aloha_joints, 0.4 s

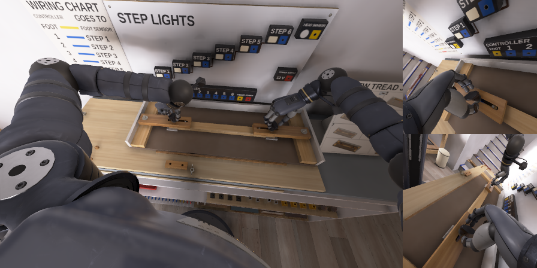R joints 77 18 -80 50 114 -87 -92, 590 -76 983, 0 1 -100, -52 86 1, 33, tips 15 22 125, 23 70 125, 7 69 126, -10 40 66, -21 39 59. L joints 80 60 -96 124 51 -107 134, 445 327 984, 1 0 -100, -33 -94 0, 35, tips 16 -22 124, 24 -71 125, 6 -71 125, -10 -41 66, -21 -39 60. Torso joints 770. Base. Head 26 56. Camera 115 31 1470, 50 25 -83, 44 -90 0
[1.390, 1.055, -1.681, 2.164, 0.885, -1.859, 2.344, 0.36, 0.016, -0.022, 0.124, 0.024, -0.071, 0.125, 0.006, -0.071, 0.125, -0.010, -0.041, 0.066, -0.021, -0.039, 0.060, 1.342, 0.308, -1.398, 0.875, 1.997, -1.511, -1.602, 0.34, 0.015, 0.022, 0.125, 0.023, 0.070, 0.125, 0.007, 0.069, 0.126, -0.010, 0.040, 0.066, -0.021, 0.039, 0.059, 0.770, 0.000, 0.000, 0.000, 0.455, 0.978]

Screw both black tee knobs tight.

[1.382, 1.026, -1.665, 2.125, 0.932, -1.900, 2.403, 0.23, 0.015, -0.028, 0.124, 0.024, -0.064, 0.125, 0.006, -0.065, 0.125, -0.010, -0.041, 0.066, -0.021, -0.039, 0.059, 1.352, 0.266, -1.405, 0.809, 1.986, -1.571, -1.686, 0.18, 0.015, 0.030, 0.125, 0.023, 0.062, 0.125, 0.007, 0.060, 0.126, -0.010, 0.040, 0.066, -0.021, 0.040, 0.059, 0.770, 0.000, 0.000, 0.000, 0.452, 0.978]
